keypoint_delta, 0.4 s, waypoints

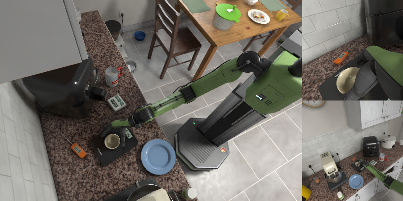R -88 935 281, -30 70 -65, -91 0 41, 96, tips 15 -12 123, 21 106 124, 4 106 126, -13 107 122. Camera 1004, 10 87 49, 99 -12 0

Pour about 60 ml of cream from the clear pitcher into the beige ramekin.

R534465531485495495490491505t500500500i500500500m500500500r500500500
